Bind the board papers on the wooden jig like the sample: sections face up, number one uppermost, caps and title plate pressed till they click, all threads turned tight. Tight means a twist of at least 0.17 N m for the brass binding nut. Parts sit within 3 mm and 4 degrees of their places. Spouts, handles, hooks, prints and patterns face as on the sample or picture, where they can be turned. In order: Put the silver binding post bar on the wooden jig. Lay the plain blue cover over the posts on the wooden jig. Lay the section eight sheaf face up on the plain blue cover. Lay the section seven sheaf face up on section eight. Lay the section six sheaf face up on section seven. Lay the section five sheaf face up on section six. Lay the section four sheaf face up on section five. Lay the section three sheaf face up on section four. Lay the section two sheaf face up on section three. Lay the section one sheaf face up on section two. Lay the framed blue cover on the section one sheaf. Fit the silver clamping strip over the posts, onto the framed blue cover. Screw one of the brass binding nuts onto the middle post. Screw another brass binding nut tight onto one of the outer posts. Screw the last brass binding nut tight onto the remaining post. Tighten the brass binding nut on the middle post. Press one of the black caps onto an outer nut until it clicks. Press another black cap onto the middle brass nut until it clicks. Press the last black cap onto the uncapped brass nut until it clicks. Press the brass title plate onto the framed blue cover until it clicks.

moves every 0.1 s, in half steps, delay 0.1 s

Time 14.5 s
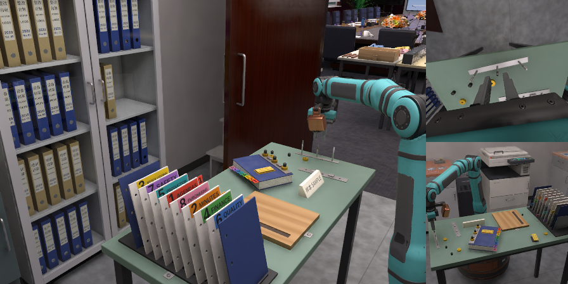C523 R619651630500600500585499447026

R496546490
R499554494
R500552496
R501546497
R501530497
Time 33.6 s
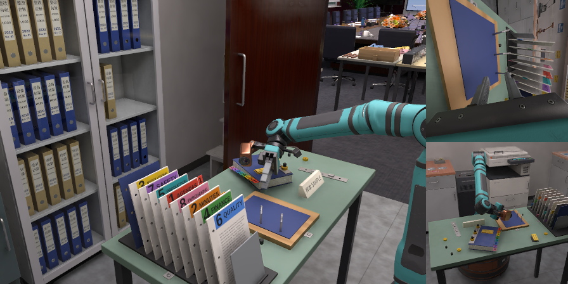C523 R543650520466550420490414450022

R443468433515486548500
R444468434512488549500
R444468433513488549500
R445468434512488548500
R444466434514488549500
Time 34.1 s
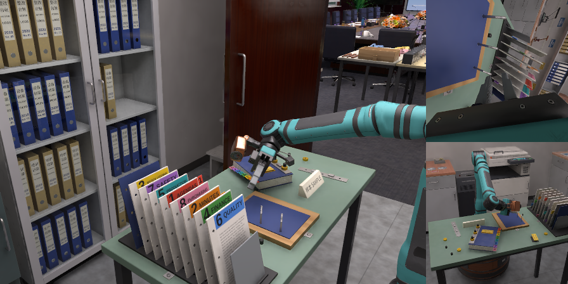C523 R532644507458545421523421443022

R445466433513488550500
R446466434513486549500
R445468433513486550500
R444468434514488549500
R445468434513488548500
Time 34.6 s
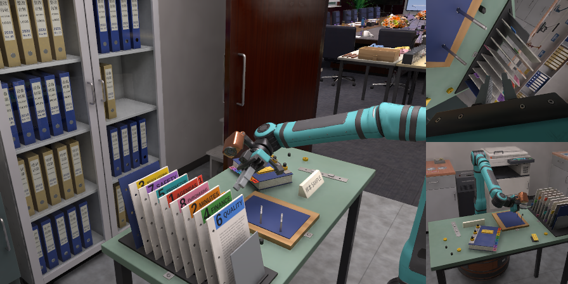C523 R520638494452537421552439440022

R447466435514488549500
R447466434514488549500
R450466437513488546500
R458472446509490539500
R469478458508492530500
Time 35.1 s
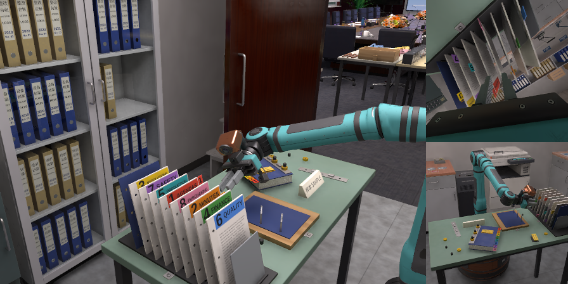C523 R509632482448529420573466440022

R482486476
R494490488503498510500
hold
hold
hold
